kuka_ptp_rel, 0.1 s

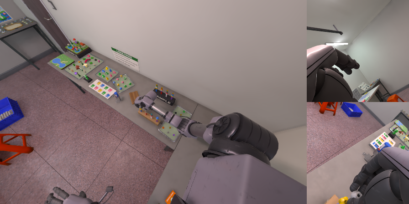R joints 10 14 82 26 -57 -20, 532 -342 159, 0 0 -100, 97 26 0, 11, tips 15 34 124, 21 58 125, 5 61 125, -12 43 56, -28 40 51. L joints -26 8 136 136 31 -134, 443 257 384, 75 26 -61, -59 -17 -79, 96, tips 15 12 123, 26 -105 124, 5 -106 125, -16 -106 122, -40 -102 103. Torso joints 666. Base. Camera 197 -56 983, 28 -42 -87, -83 -55 0

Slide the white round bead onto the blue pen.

R: PTP_REL {A1 0.13, A2 -0.29, A3 -1.47, A4 0.11, A5 1.21, A6 -0.69}
R: GRIP(0.0)
